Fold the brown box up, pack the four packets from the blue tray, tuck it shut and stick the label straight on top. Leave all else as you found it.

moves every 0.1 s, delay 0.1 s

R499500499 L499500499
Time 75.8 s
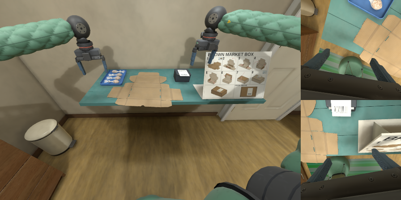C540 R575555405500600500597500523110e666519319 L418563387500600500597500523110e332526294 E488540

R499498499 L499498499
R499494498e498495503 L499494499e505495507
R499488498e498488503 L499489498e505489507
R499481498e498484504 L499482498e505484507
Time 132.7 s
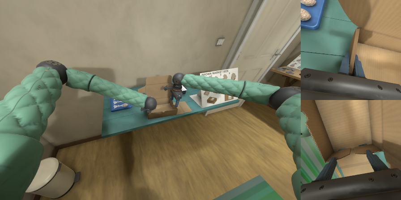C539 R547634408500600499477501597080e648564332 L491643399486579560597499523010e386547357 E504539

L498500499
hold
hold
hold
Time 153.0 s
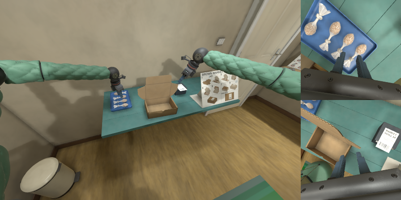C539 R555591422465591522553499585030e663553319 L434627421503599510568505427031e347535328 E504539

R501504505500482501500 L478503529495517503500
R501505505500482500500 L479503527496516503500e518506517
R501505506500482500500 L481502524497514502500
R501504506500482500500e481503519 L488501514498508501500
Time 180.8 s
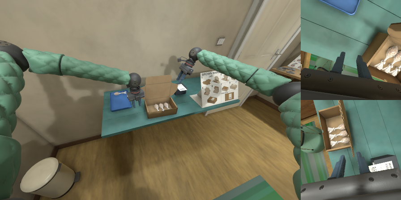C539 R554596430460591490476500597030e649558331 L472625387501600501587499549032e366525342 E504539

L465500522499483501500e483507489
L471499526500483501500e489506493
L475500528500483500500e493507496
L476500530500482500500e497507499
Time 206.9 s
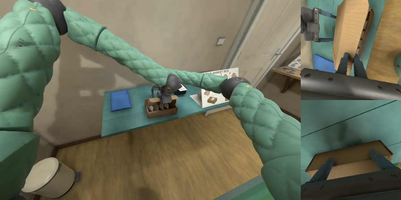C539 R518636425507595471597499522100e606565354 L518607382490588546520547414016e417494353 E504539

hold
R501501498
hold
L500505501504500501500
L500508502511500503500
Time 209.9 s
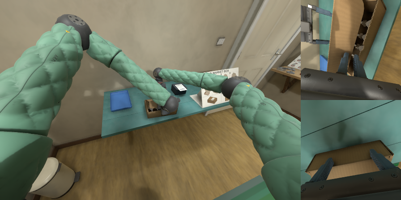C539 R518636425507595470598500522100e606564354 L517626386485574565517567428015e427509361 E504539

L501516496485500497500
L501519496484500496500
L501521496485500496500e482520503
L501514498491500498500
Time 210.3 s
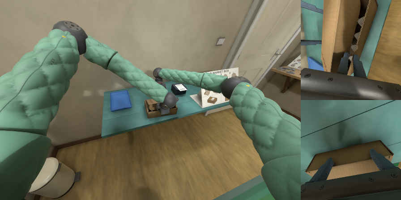C539 R518636425507595471598499522100e606564354 L517633384489587548520549415014e420515362 E504539

hold
L501501499499500500500
hold
hold
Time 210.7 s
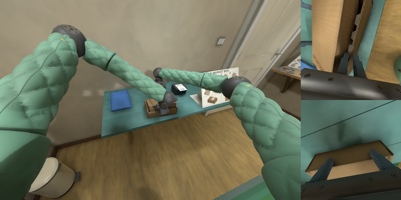C539 R518636425507595471598500522100e607564354 L517634384490590543521544413014e419515361 E504539

hold
R500488499
R501477499
R504475487
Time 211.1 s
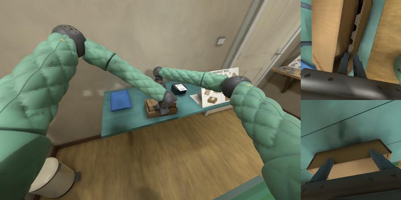C539 R518632425507595471598500522100e606563354 L517634384490590543521544413015e419515361 E504539

R507480472e514493495
R508485464e518495493
R508490463e517498493
R507502470
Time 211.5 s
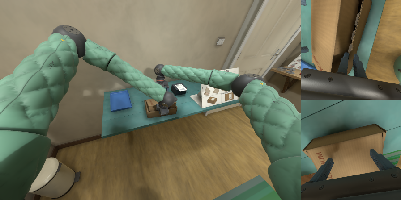C539 R521625413507595471598499522100e615559351 L517635384490590543521544413015e419516362 E504539

R505511479 L500501498
R502509489 L500497497
R501505495 L501494494
R502507495 L503493489
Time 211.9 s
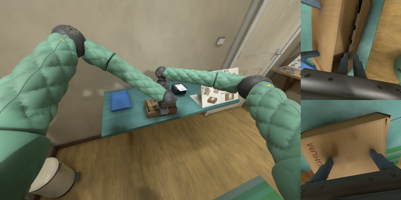C539 R522627406507595471598500522099e621560348 L517634383490590543521544413014e419515362 E504539

R503510493 L504494485
R503511492 L505492482
R502511493 L506490480
R502512495 L505487484
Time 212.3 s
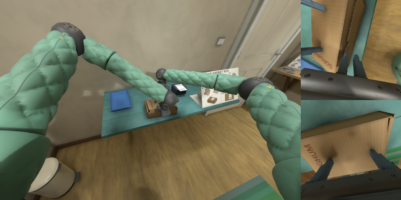C539 R523630404507595470598500522100e623561348 L519631376490590543521544413015e420514361 E504539

R501511497 L503485488e499492497
R501507498 L502485489
R501502498 L503487490
R501494498 L502492494
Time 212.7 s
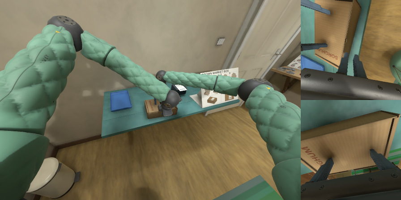C539 R523632403507595470598500522100e623563347 L520623371490590543521544413015e421508360 E504539

R501484498
R500478499e495489503
R500478499
R501487499
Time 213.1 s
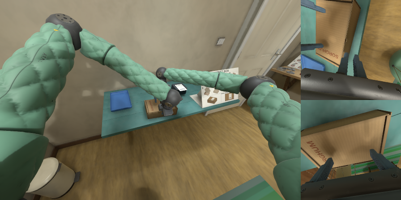C539 R523624403507595471598500522100e624558347 L520623371490590543521544413015e420508359 E504539

hold
hold
L501500499
R503498499
R514489501
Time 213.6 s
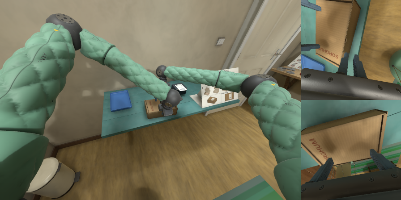C539 R523623403507595470598500522100e624558347 L520623371490590543521544413015e420508359 E504539

R526481504501501501496
R532481508504505504500
R532485511507509507494e525500485
R527491511508511509500e525501484
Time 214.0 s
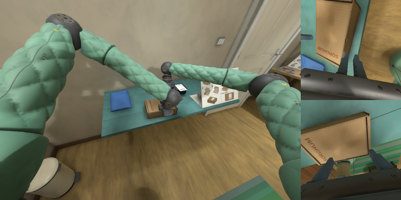C539 R532617406504596473598502519096e632555343 L520623370490590543521544413015e421508359 E504539

R522496511509512511496
R517499511509512511500
R515499510509513510495
R516502509510513510500
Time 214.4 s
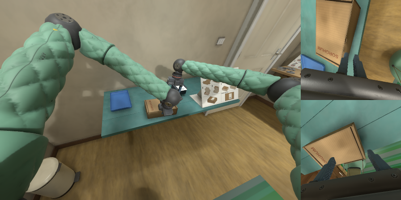C539 R541613411485598486599515503087e645556334 L520622371490590543521544413015e420507359 E504539

R516501510510512511496
R515501510509512511500
R514501509509513510495
R514502509509513510500
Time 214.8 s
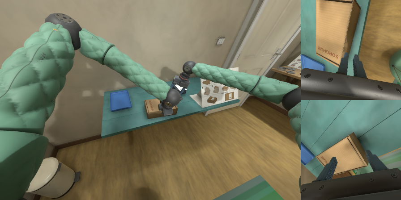C539 R548614417467594506593534485073e658562322 L520622371490590543521544413015e420507360 E504539

R515501510510513511495
R515501509510512510500
R515501510510512510496e512510484 L501499501499500500497
R514501510509512511500 L500493514496500500500
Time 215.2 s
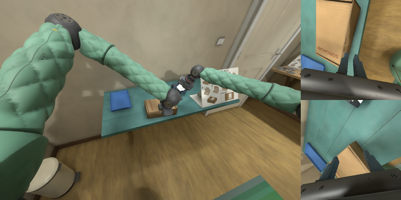C539 R554614422456586527582550474064e666567313 L520622371490590543521544413015e419507360 E504539

R515501510509513511495 L498487528492500499500
R515502509510513510500 L497483538489500497500e474504496
R514501509510512510496 L497481542488500497496
R515501509510512510500 L498480543488500497500
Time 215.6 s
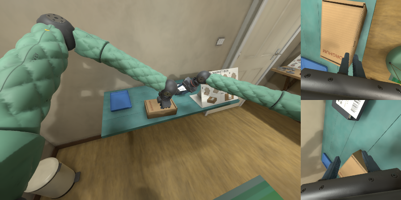C539 R560615427451573547567566468055e672572304 L518616384493595531522531408005e410508358 E504539

R516501510510513511495 L498480544488500497500
R515501510510513511500 L497480544488501498500e493515503
R515501509510512511496 L498480543488501498495e499516505
R516502509509513511500 L498481540489500497500e502518506
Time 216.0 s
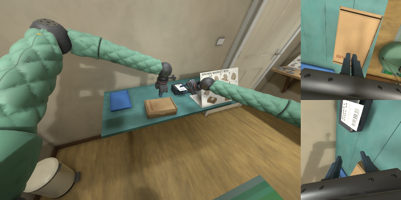C539 R566615431450559564551579467050e675576298 L517609402497599514522515404005e406511358 E504539

R516501510509513510495 L498485533490500498500e505517506
R514501510510513510500 L499492518495500499500
R514501510510513510495 L501497505
R514501509510513510500
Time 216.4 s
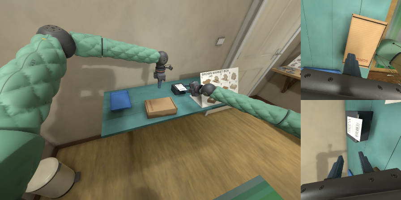C539 R572615436456542580532590470041e676588292 L515602416500600500522500402000e407516359 E504539

R515501510510513511496
R515502510510513511500
R514502509510512509500
R510503505506508506500
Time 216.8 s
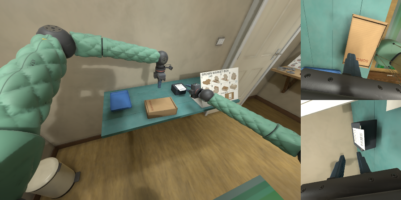C539 R578615441467524591512597479032e670609287 L515602416500600501522500402000e407516360 E504539

L501500499
R501499500
R500500499501501500500
hold
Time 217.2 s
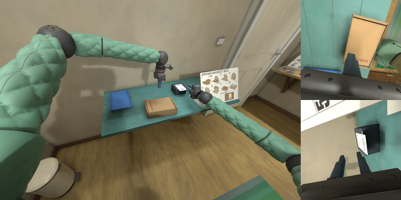C539 R581616442472517595505598483032e665620285 L515602416500600501522501402000e407516359 E504539

hold
R500513503
R499526507e486514507
R497531511e483516510
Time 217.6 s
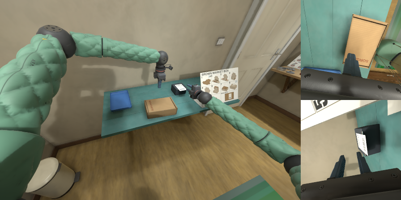C539 R581618443473517595505599484032e664621285 L516602416500600501522501402000e407516360 E504539

R496529514e480516513
R496520516
R496510518
R495504519
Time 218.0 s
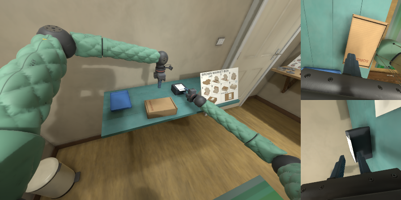C539 R578630450473517595505599484032e658628288 L516602416500600501522501402000e407516359 E504539

R495503518
R498501510
R500501502
hold
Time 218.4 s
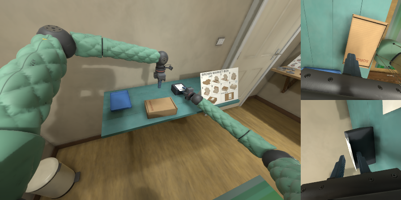C539 R576631457473517595505599484032e653628293 L516602416500600501522501402000e407516359 E504539

R501500499500500500468
hold
hold
hold
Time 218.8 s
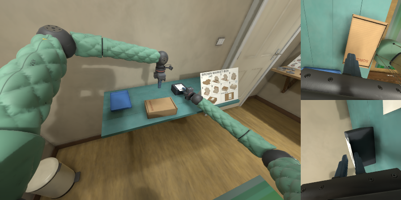C539 R576631457473517595505599484007e653628294 L516602416500600501522501402000e407516359 E504539

hold
hold
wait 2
R504496488
R506489478e511495490
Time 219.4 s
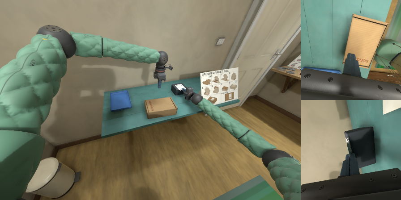C539 R576631457473517595505599484000e653628294 L516602416500600501522501402000e407516359 E504539

R507475477e516486493
R502463481e515480500
R490467478499500500500
R478478473497501500500
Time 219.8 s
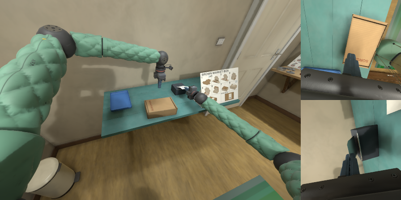C539 R578620448473517595505599484000e660623289 L516602416500600501522501402000e407516360 E504539

R469489469497501500500e495505502
R465498467497501499500e492510502
R464502466497501499500e488514503
R462503465497501500500e486516504
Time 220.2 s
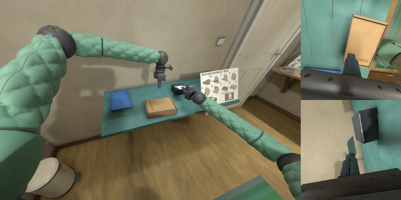C539 R564615433475522594506598479000e660625287 L516602416500600501522500402000e407516359 E504539

R462502465497501499500
R463502466497500499500
R463502467497500500500e482516508
R464502467496501499500e480515510
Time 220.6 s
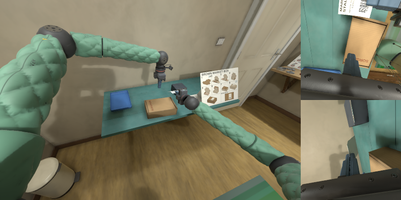C539 R549615420476526593507596475000e656630288 L516602416500600501522501402000e407516360 E504539

R464502466496501499500e478516511
R463502465497501499500e476517511
R467502470497501500500e476517511
R473502475497501500500e478514510
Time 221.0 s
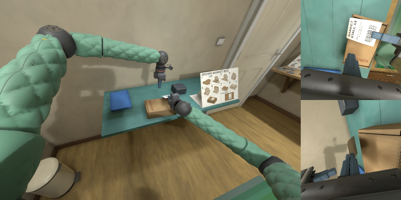C539 R533616404478532592508595469000e648637290 L516602416500600501522501402000e407516360 E504539

R485502485
hold
hold
hold
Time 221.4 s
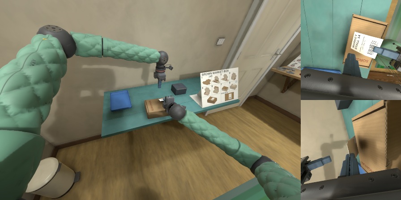C539 R525617398479534592508594467000e642641292 L516602416500600501522501402000e408516359 E504539

hold
hold
R501508499
R501516498500501500500
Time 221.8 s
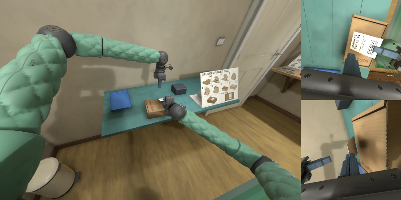C539 R525617398479534592508594467000e642641292 L516602416500600501522501402000e407516360 E504539

R501519495e495509493
R502520492501501500500e498507491
R502520492
R502519493500500500500
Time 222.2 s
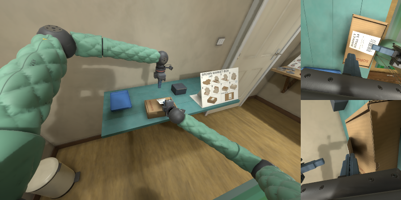C539 R526624396480534592507594467000e642644287 L516602416500600501522501402000e408516359 E504539

R501512496
hold
hold
hold
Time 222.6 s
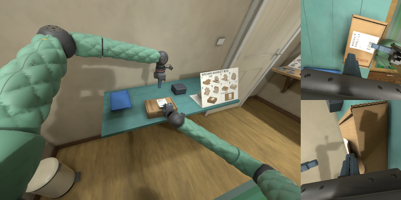C539 R526630395480534592507594467000e642646284 L516602416500600501522501402000e407516360 E504539

hold
hold
R502500499
hold
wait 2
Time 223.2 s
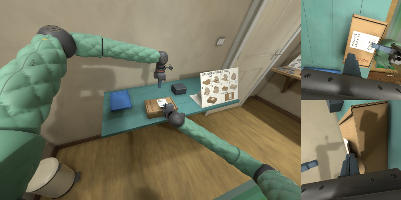C539 R526630395480534592508594467000e643646284 L516602416500600501522501402000e407516360 E504539

L504513498
L507526497
L509535496e510522508
L510538495500500500500e512522508
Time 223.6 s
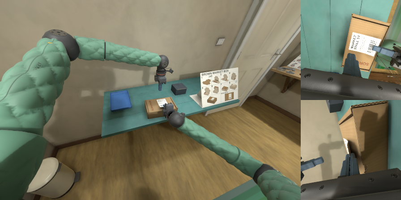C539 R526630395480534592508594467000e643646284 L518609416500600500522500402000e409519361 E504539

L510539495e512524508
L509538496e513525508
L506532497e508523506
L502526498e506521505
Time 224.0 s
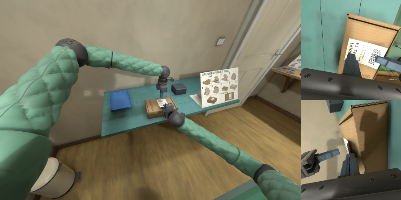C539 R526630395480534592507594467000e643646284 L521626414500600500522500402000e414527364 E504539

L500519498e503515503
L501514498
hold
R501501499
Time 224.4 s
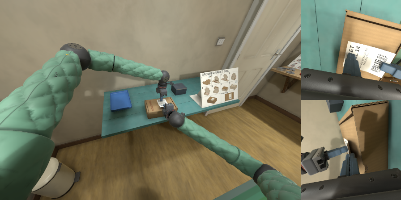C539 R526630395480534592507594467000e643646284 L521633414500600501522501402000e415531365 E504539

L501507499
hold
hold
R501499500
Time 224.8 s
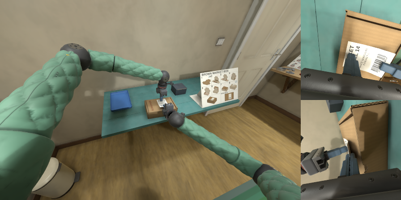C539 R526630395480534592507594467000e642646285 L521633414500600500522501402000e415532365 E504539

R501498500500500500513
R501498500
hold
hold
